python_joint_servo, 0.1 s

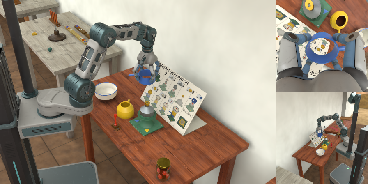R joints 29 -58 27 85 0 68 -74, 582 128 245, 0 0 -100, -23 97 0, 92, tips 0 -55 157, 55 0 157, 0 56 158, -55 0 157. Torso joints 555. Base. Camera 197 -1358 1216, 18 80 -58, 98 -22 0
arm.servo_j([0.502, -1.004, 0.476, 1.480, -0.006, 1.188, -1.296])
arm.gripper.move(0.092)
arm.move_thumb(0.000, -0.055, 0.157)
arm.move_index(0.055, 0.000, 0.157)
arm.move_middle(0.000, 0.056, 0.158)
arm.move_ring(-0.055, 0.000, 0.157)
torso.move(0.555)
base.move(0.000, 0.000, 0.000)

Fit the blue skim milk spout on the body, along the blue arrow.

arm.servo_j([0.616, -1.066, 0.452, 1.550, -0.002, 1.149, -1.339])
arm.gripper.move(0.077)
arm.move_thumb(0.000, -0.048, 0.157)
arm.move_index(0.045, 0.002, 0.156)
arm.move_middle(-0.002, 0.045, 0.157)
arm.move_ring(-0.045, 0.002, 0.156)
torso.move(0.553)
